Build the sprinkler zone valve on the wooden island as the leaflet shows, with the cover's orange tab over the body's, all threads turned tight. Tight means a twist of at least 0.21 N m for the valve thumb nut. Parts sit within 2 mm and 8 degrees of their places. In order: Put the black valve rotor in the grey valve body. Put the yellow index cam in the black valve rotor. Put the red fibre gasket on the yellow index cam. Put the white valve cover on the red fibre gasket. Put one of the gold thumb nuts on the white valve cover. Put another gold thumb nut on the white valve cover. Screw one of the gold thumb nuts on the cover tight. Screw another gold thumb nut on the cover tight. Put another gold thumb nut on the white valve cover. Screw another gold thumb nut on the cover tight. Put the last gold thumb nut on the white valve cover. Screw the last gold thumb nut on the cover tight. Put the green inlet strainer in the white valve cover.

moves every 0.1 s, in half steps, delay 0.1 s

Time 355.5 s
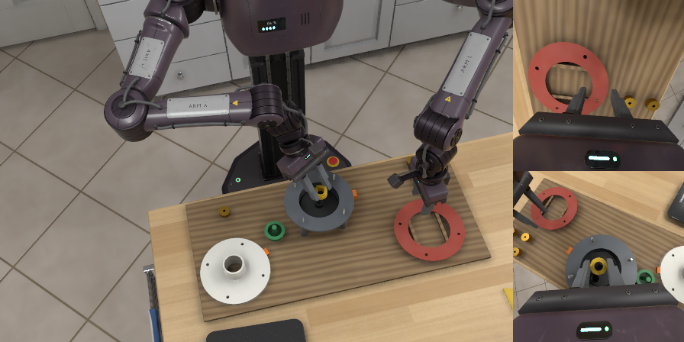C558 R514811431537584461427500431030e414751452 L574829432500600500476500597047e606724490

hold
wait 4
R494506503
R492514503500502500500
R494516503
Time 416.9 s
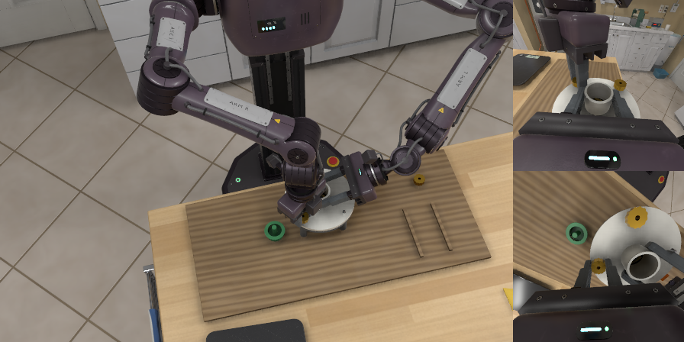C558 R502816418500600500575500566025e438722446 L510812432407534484483500599050e612745498

R498498502500522500500
hold
hold
hold
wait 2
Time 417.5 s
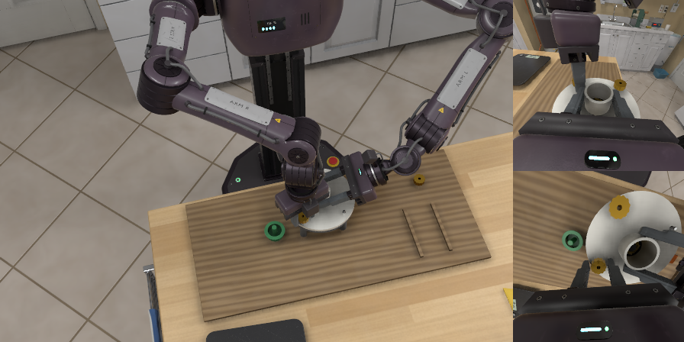C558 R502816418500600500587500550033e438722446 L510812432407534484483500599050e612745498

R498500502500450500500e508486503
R498500502500400500500
R498498502500386500500e513472506
R498498502500384498500
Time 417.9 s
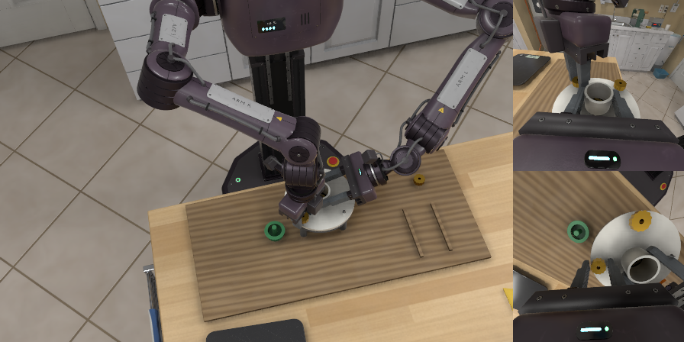C558 R502817418500600500553500585033e439719447 L510812432407534484483500599050e612745498

R498498502500384500500e520468509
R496498503500384500500
R498498502500384500500
R498498502500386500500
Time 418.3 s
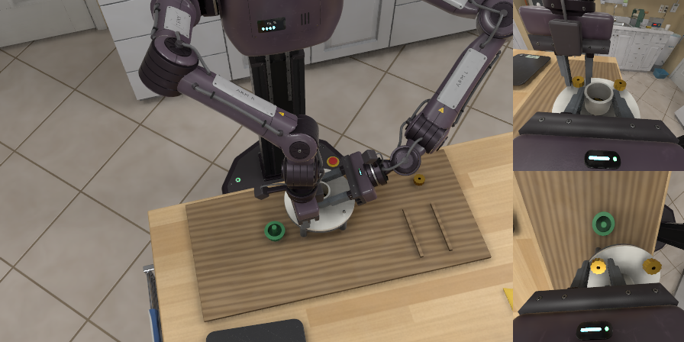C558 R502816418500600500466499594033e442712449 L510812432407534484483500599050e612745498

R496498503498386498500
R496498503500384498500e504496501
R498498502500384500500e504506497
R498500502500384500500e506504499
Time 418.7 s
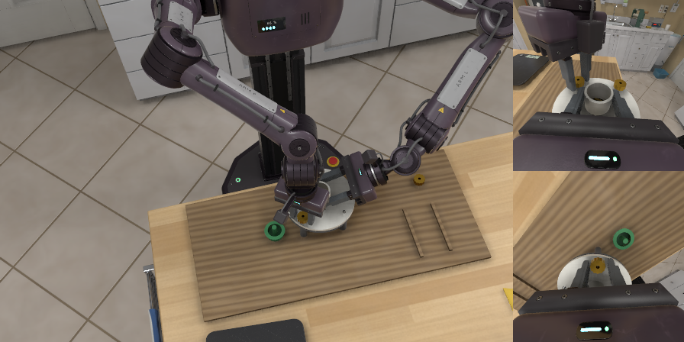C558 R502816418500600500406500533033e444708450 L510812432407534484483500599050e612745498

R498500502498384498500e502502500
R498498502500384498500e502502500
R496498503500384500500e506504499
R498498502498384500500e504504499
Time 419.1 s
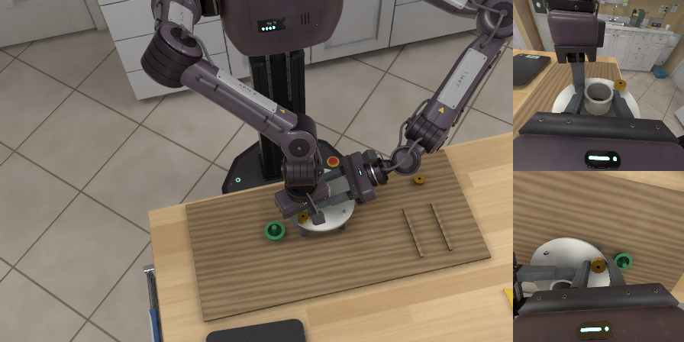C558 R502816418500600500415500447033e444707451 L510812432407534484483500599050e612745498

R498498502498384500500e504504499
R498498502500384500500e504502499
R498500502500384500500e506502499
R498500500500384500500e504502499
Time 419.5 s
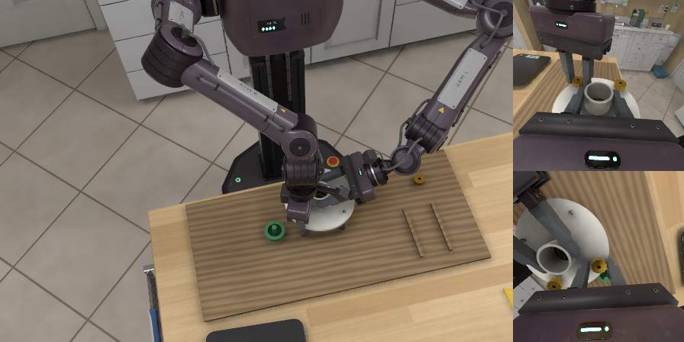C558 R502816418500600500489500401033e445707451 L510812432407534484483500599050e612745498

R498498502500384500500e504502499
R498498502500384500500e504504499
R498498502500384500500
R498498502500394500500
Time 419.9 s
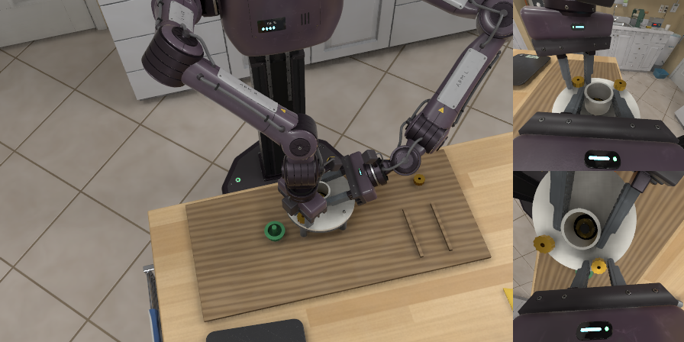C558 R502817418500600500571500430033e445707451 L510812432407534484483500599050e612745498

R496498503500434500500
hold
hold
hold
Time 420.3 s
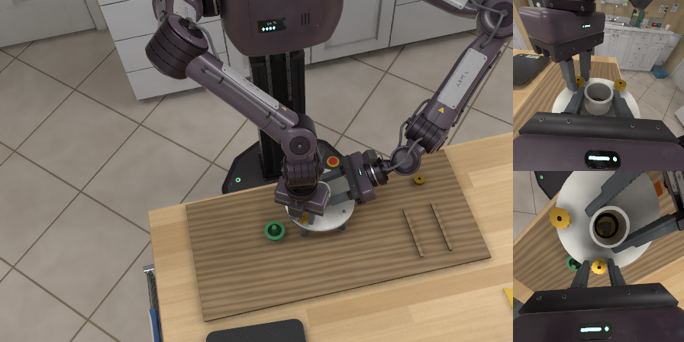C558 R502816418500600500593500463033e447704453 L510812432407534484483500599050e612745498

R498498502500500498467
hold
R498498502500500500500
hold
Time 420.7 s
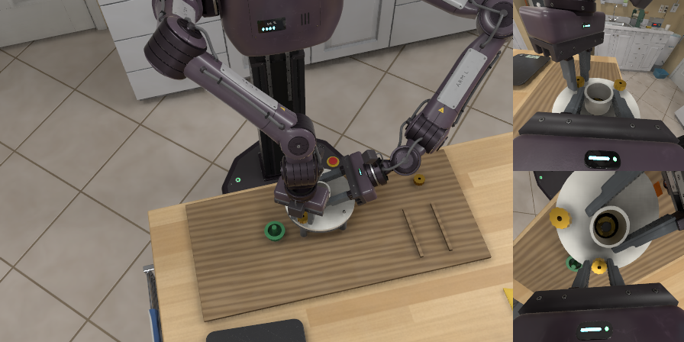C558 R502816418500600500593500463026e447704452 L510812432407534484483500599050e612745498

hold
hold
R496500503500526500500
R498500502500570500500
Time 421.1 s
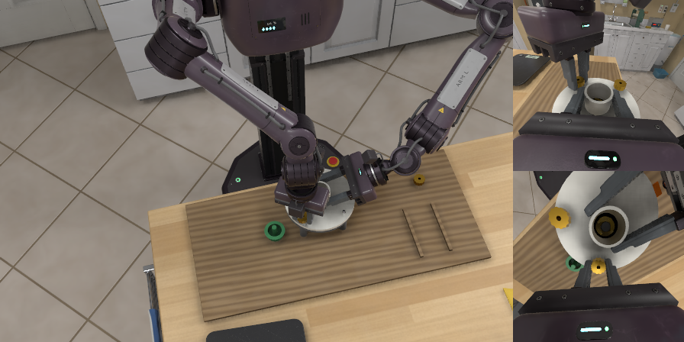C558 R502816418500600500592500461025e447704452 L510812432407534484483500599050e612745498

R498500502500600500500
R496500503500610500500
R496500503500610500500
R496500503500610500500
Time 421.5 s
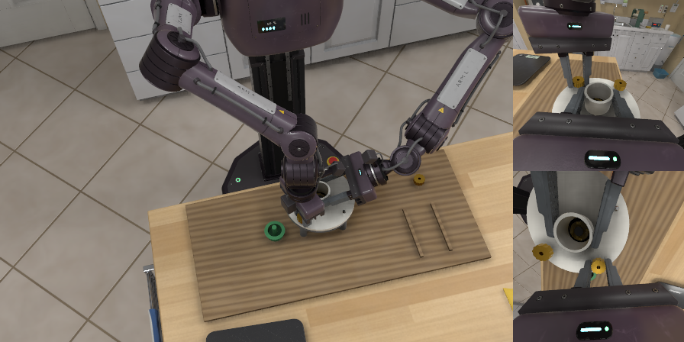C558 R502816418500600500540500408025e443709450 L510812432407534484483500599050e612745498

R496500503502610500500
R496500503502610500500
R496500503502610500500
R496500503502610500500
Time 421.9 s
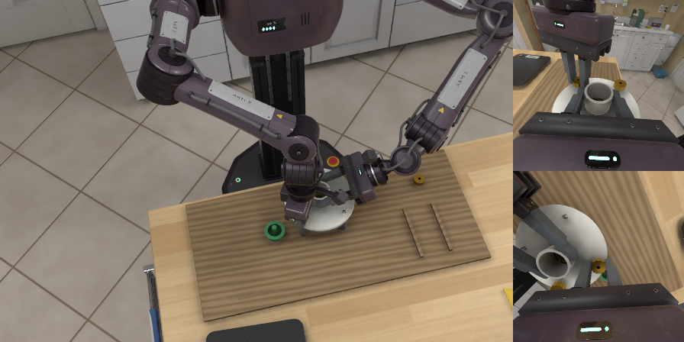C558 R502816418500600500448500414025e439718447 L510812432407534484483500599050e612745498

R496500503502610500500
R496500503502610500500e499518496
R496500503502610500500e506504499
R498500502500610500500e504506499
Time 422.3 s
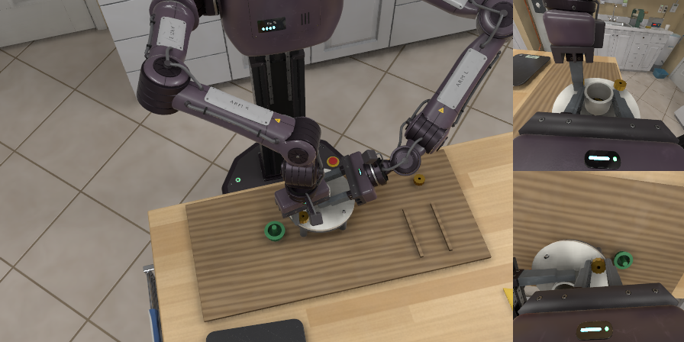C558 R502816418500600500404500472025e438722446 L510812432407534484483500599050e612745498

R498500502500610500500e504504499
R498500502500610500500e504502499
R498500502500610500500e504504499
R496500503502610500500e502502500
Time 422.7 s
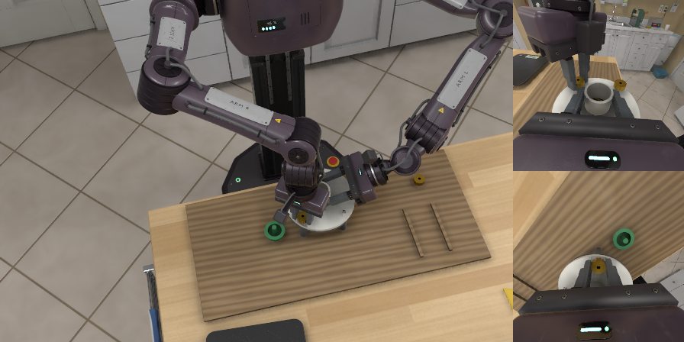C558 R502816418500600500416500554025e438722446 L510812432407534484483500599050e612745498

R498500502502610500500e502502500
R498500502500610500500e502502500
R498500502500610500500e504504499
R498500502500612500500e504502499
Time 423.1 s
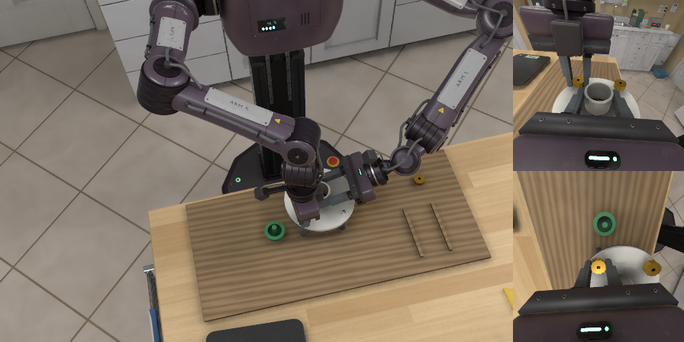C558 R502816418500600500484500599025e438722446 L510812432407534484483500599050e612745498

R498500502500600500500e504504499
R498500502500580500500e508496501
R498500502500566500500
R498500502500562500500
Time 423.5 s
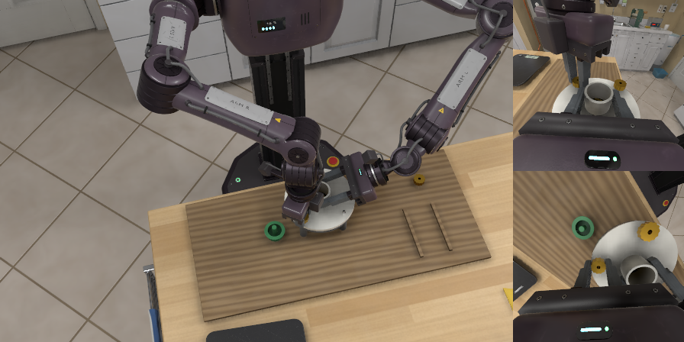C558 R502817418500600500549500587025e438721446 L510812432407534485484500599050e612745498

R498500502500564500500e504504499
R496500503500564498500e508494501
R498500502500562498500
R498500500500562500500
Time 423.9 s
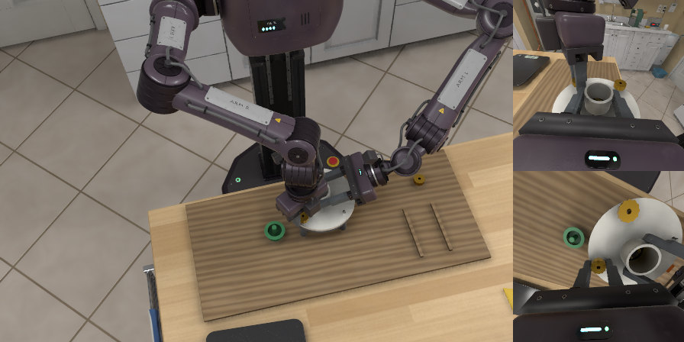C558 R502817419500600500586500551027e438722446 L511812432407534485484500599050e612745498

R498500500500548500500
R496500503500522500500
hold
hold
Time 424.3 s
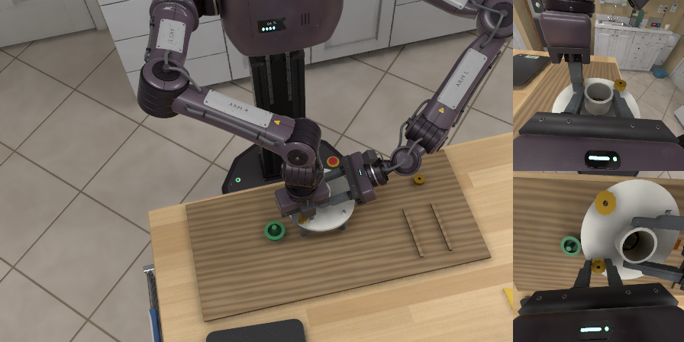C558 R502817418500600500595500531026e437724446 L510812432407534484483500599050e612745498

R496500503500500500510
R496500503500500500507
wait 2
R498498502
hold
R498490502
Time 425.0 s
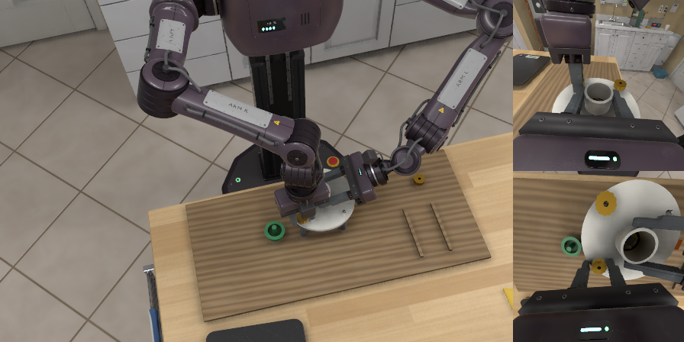C558 R502817418500600500595500531033e437724446 L510812432407534484483500599050e612745498

R498476502e507480503
R498464502500494500503e505470505
R498456502500486500500e507464507
R499460504500468500500e508454511
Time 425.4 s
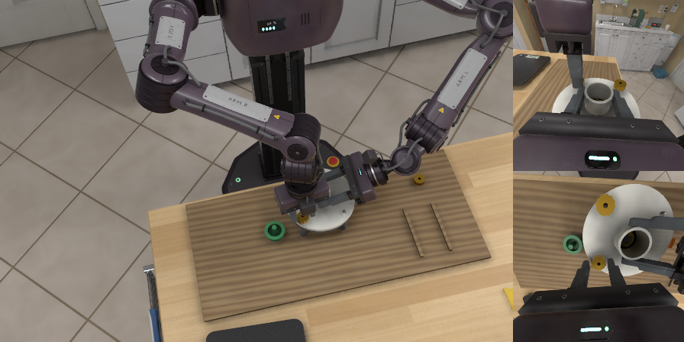C558 R502811418500600500594500535033e437718447 L510812432407534484483500599050e612745498

R497470507500442500500e508458511
R497480510500420500500e507468509
R496484513500410500500e505472509
R496486513500406500500e503480508
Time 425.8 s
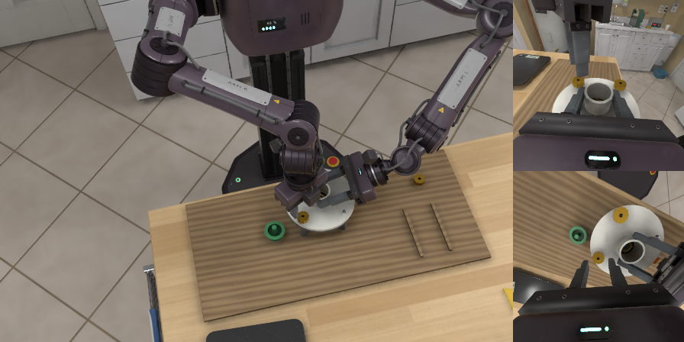C558 R502805420500600500566500575036e438709450 L510812432407534484483500599050e612745498

R496490515500406500500
R496492515500406500500
R496496517500404500500
R494498515500404500500e508474511
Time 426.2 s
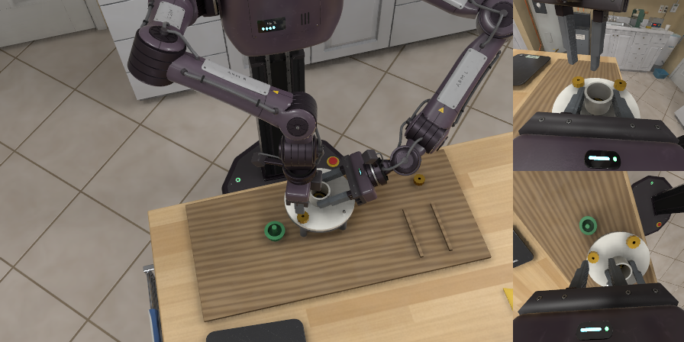C558 R501803422500600500508500600036e438706451 L510812432407534484483500599050e612745498

R494498515500406500500e510472513
R496498515500406500500e512476512
R496498515500404500500e512478512
R496498515500404500500e512476512
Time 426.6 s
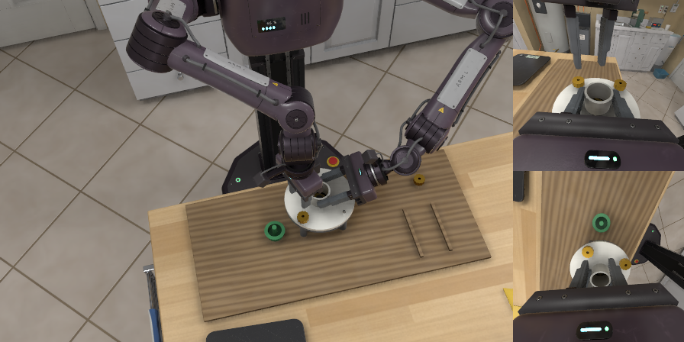C558 R501803425500600500439500579036e439700454 L510812432407534484483500599050e612745498

R496498515500406498500e507484509
R496498515500406498500e498498502
R496498513500406500500
R496500515500404500500e500502498
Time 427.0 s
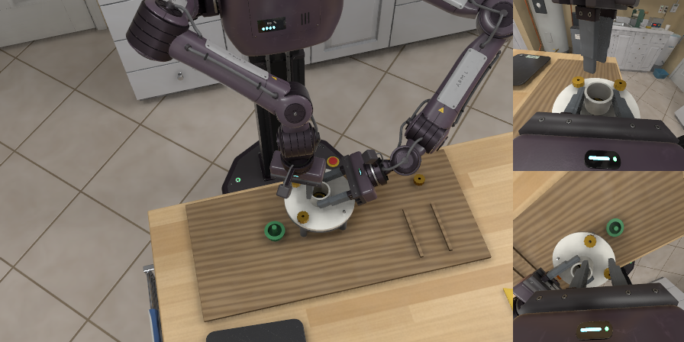C558 R501803428500600500402500517036e440696456 L510812432407534484483500599050e612745498

R498498514500404500500e498502498
R496498513500406500500e500496502
R496498515500406498500e500496502
R496500515500406498500e498498502
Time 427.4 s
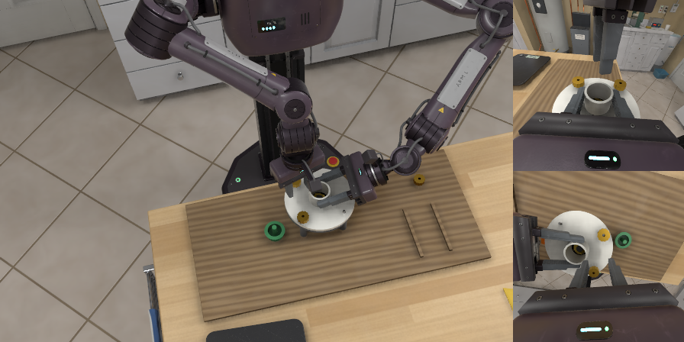C558 R500803430499600500415500447036e440695457 L510812432407534484483500599050e612745498

R496500513498404500500e500498502
R496498515498404500500e505494503
R496498515500406500500e500498500
R494498517500406500500e503496504
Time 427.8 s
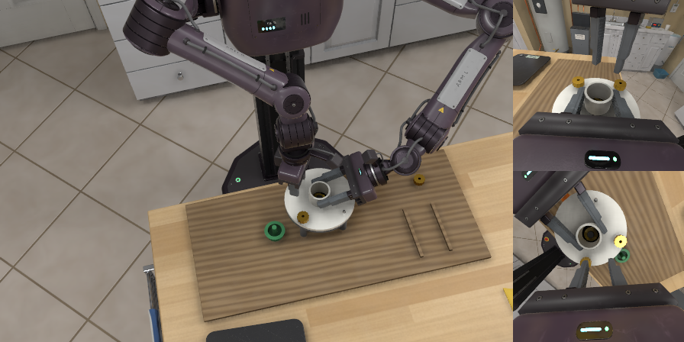C558 R500803434500600499483499402036e439693458 L510812432407534484483500599050e612745498

R494498517500406500500e500498502
R496498517500404500500e500496502
R496500517500404500500e502496502
R494500517500406500500e500498502
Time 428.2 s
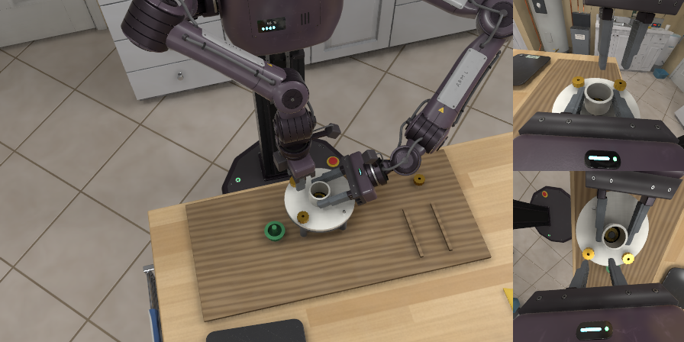C558 R499803437500600500545500411036e438692459 L510812432407534484483500599050e612745498

R495500519500406500500
R495500519500412500500
R495504519500422500500
R496510515500444500500
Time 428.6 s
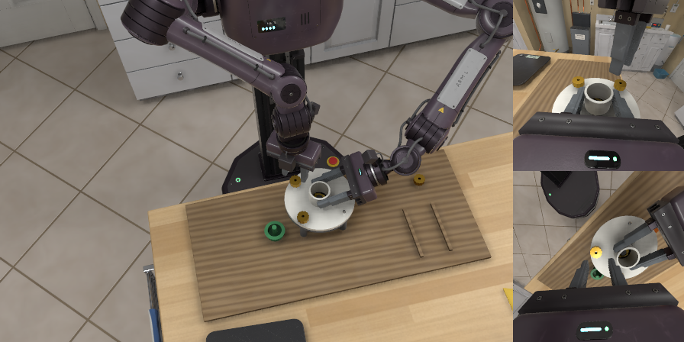C558 R499803441500600500595500469036e440688461 L510812432407534484483500599050e612745498

R497518510500472500500
R497518507500490500500
hold
R498500502
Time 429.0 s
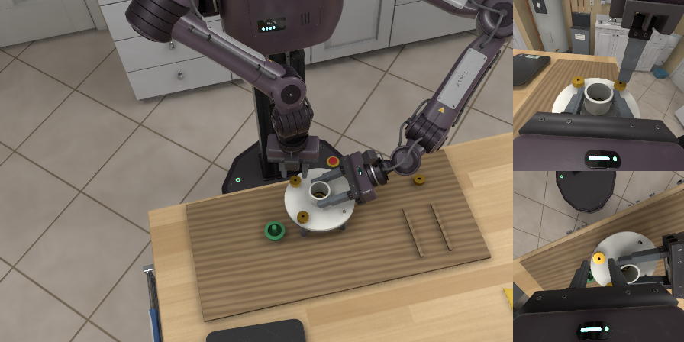C558 R498807442500600500599500489036e441689461 L510812432407534484483500599050e612745498

hold
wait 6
R498504500
R498512500
R498518500
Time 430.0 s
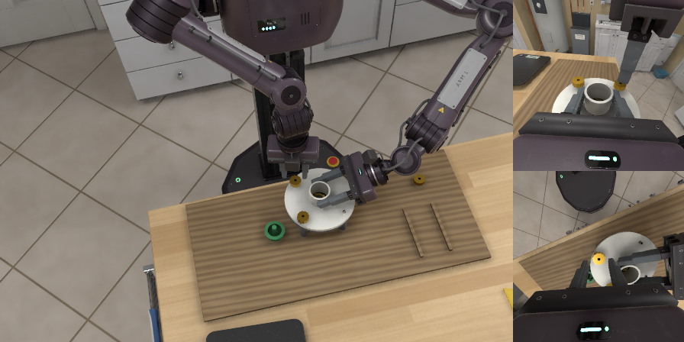C558 R498807442500600500599500489036e441689461 L510812432407534484483500599050e612745498

R498522500
R498524500
R496524503
R496520503
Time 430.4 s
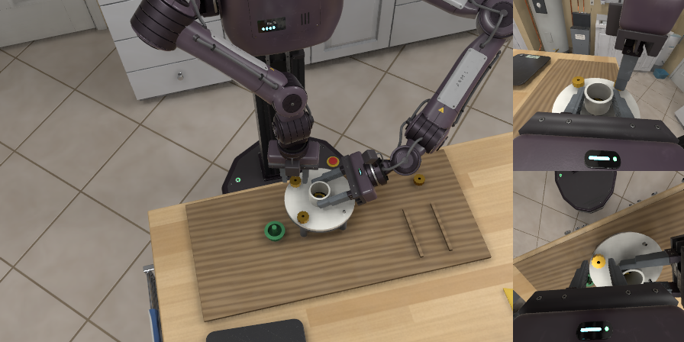C558 R498812442500600500599500489036e443692459 L510812432407534484483500598050e612745498

R498514502500500498464
hold
R498500502500500500500
hold
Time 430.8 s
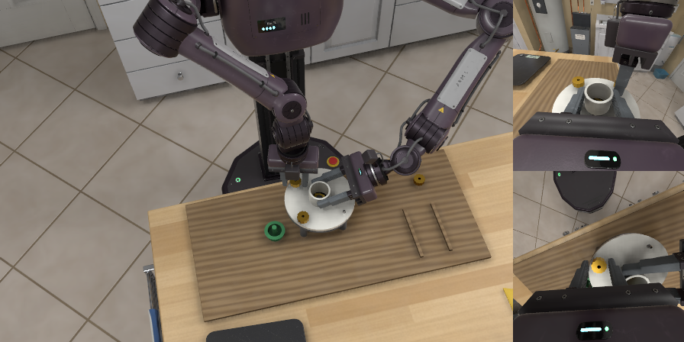C558 R498816442500600500599500489036e444694457 L510812432407534484483500598050e612745498

hold
hold
R496498501500508500500
R496498501500550500500
